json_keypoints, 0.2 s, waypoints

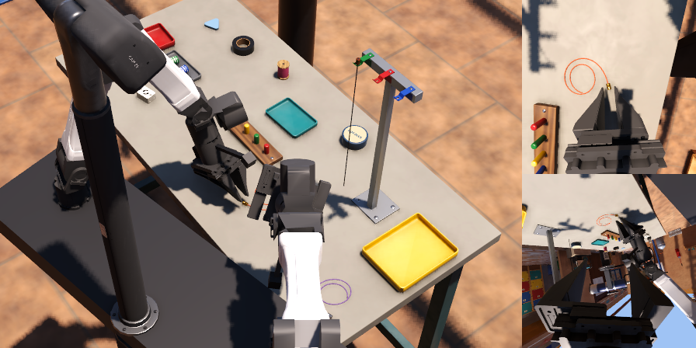R 235 -103 204, 54 60 -59, -55 78 30, 75. L 325 75 30, 3 -37 -93, -100 -1 -3, 18. Camera -519 -740 1474, 48 43 -76, 67 -74 0
{"right": {"points": [170.5, -175.2, 274.1, 261.6, -139.7, 189.8, 209.2, -65.7, 217.9]}, "left": {"points": [320.7, 119.4, 141.4, 305.7, 74.7, 29.4, 343.7, 75.2, 30.6]}}

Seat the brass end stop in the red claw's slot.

{"right": {"points": [170.5, -175.2, 274.1, 261.6, -139.7, 189.8, 209.2, -65.6, 218.0]}, "left": {"points": [323.3, 121.1, 129.4, 307.3, 75.8, 17.8, 345.3, 76.9, 18.4]}}
